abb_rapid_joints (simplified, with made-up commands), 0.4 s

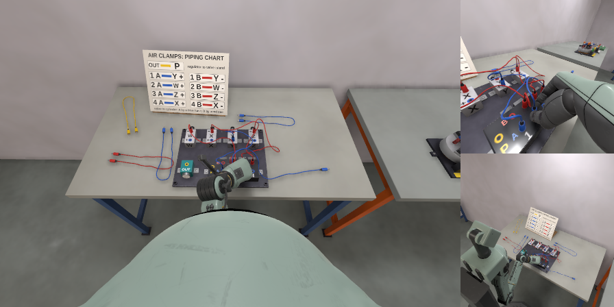R joints -11 -12 127 -32 -79 82, 523 -11 77, 47 17 -87, 41 -91 4, 0, tips 19 44 148, 22 70 150, 8 53 85, -13 48 74. Torso joints 703. Base. Head 0 56. Camera 101 0 811, 56 0 -83, 0 -100 0
MoveAbsJ [-11.3,-12.4,127.3,-32.3,-78.6,82.3], v10, fine, tool0;
g_MoveTo 0.0;
Set_thumb [18.9,44.0,148.2];
Set_index [22.0,69.7,149.6];
Set_middle [7.8,53.0,84.6];
Set_ring [-13.3,48.4,74.4];
Set_torso [703.1];
Set_base [0.0,0.0,0.0];
Set_head [0.1,56.0];

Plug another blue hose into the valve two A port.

MoveAbsJ [-11.3,-12.9,126.4,-32.4,-77.4,83.0], v20, fine, tool0;
Set_thumb [23.2,76.8,133.7];
Set_index [27.4,38.6,134.8];
Set_middle [7.8,53.1,78.9];
Set_ring [-13.3,49.5,70.0];
Set_base [0.1,0.0,0.0];
